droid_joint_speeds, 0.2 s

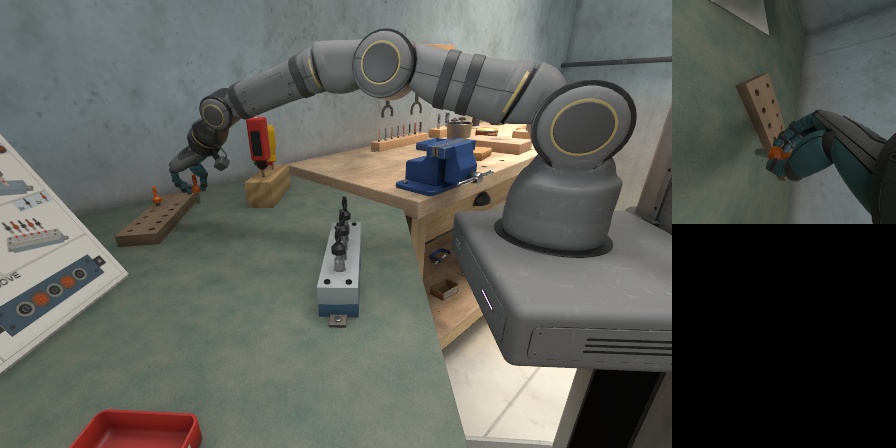R joints 19 66 8 41 -21 28 -25, 716 -213 956, 10 -49 -86, 98 19 1, 15, tips 13 24 105, 20 52 105, 5 52 106. Torso joints 580. Base. Camera 321 483 1167, 10 -91 -39, -99 -10 -4

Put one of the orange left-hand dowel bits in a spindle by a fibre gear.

[0.00, 0.02, 0.00, -0.03, 0.00, 0.01, 0.00, 0.99, 0.000, 0.000, 0.000, 0.000, 0.000, 0.000, 0.000, 0.000, 0.000, 0.000, -0.131, 0.030, 0.00]
